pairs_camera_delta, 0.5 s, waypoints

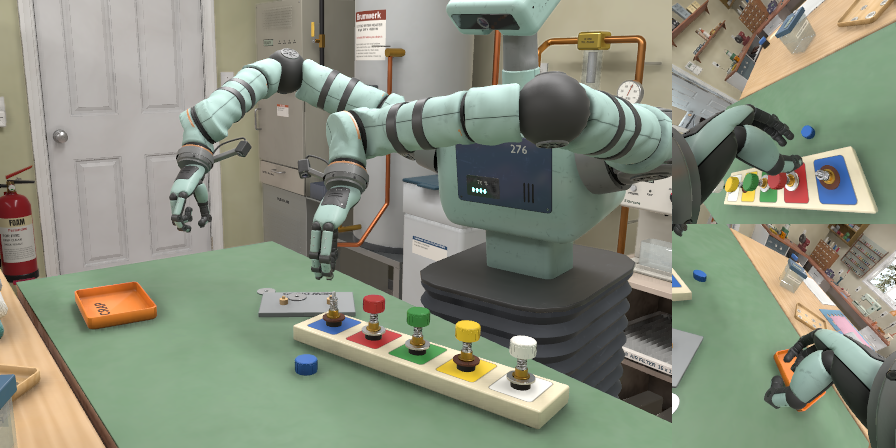R -241 12 1150, 16 98 16, -43 21 -88, 14, tips 15 20 90, 14 58 91, 5 36 63. L -12 62 943, -1 97 23, 25 -22 94, 23, tips 13 -21 105, 20 -56 106, 5 -57 105. Base. Camera 1263, 0 -97 -23

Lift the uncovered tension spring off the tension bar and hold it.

R: position x=+0 y=+0 z=+0 rotation rx=+0.1 ry=+0.0 rz=+0.1 grip=-1 thumb thumb_x=+0 thumb_y=+0 thumb_z=+0 index index_x=+0 index_y=+0 index_z=+0 middle middle_x=+0 middle_y=+0 middle_z=+0 | L: position x=+9 y=-5 z=+26 rotation rx=+0.3 ry=+0.0 rz=-0.3 grip=-9 thumb thumb_x=+0 thumb_y=-2 thumb_z=+0 index index_x=+0 index_y=+0 index_z=+0 middle middle_x=+0 middle_y=+1 middle_z=+1 | base forward=+0 left=+0 turn_left=+0.0
